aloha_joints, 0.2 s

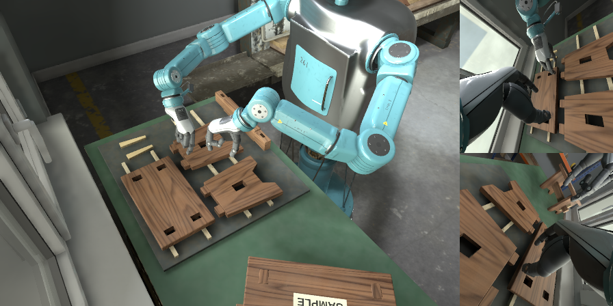R joints 74 18 -62 60 87 -67 -63, 608 -68 126, 17 0 -99, 0 100 0, 33, tips 15 14 124, 16 80 125, 6 44 74. L joints 78 35 -61 98 67 -69 3, 565 104 231, 10 4 -99, -62 78 -3, 33, tips 15 -14 124, 15 -80 125, 6 -43 74. Torso joints 285. Base. Camera 934 730 986, -37 -58 -73, -84 54 0
[1.353, 0.617, -1.069, 1.712, 1.167, -1.211, 0.047, 0.35, 0.015, -0.014, 0.124, 0.015, -0.080, 0.125, 0.006, -0.043, 0.074, 1.288, 0.318, -1.079, 1.043, 1.520, -1.162, -1.104, 0.34, 0.015, 0.014, 0.124, 0.016, 0.080, 0.125, 0.006, 0.044, 0.074, 0.285, 0.000, 0.000, 0.000]

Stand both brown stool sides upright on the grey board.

[1.330, 0.579, -1.078, 1.599, 1.261, -1.152, -0.212, 0.35, 0.015, -0.013, 0.124, 0.015, -0.080, 0.125, 0.006, -0.043, 0.075, 1.282, 0.315, -1.079, 1.035, 1.519, -1.157, -1.112, 0.35, 0.015, 0.013, 0.124, 0.016, 0.080, 0.125, 0.006, 0.044, 0.074, 0.285, 0.000, 0.000, 0.000]
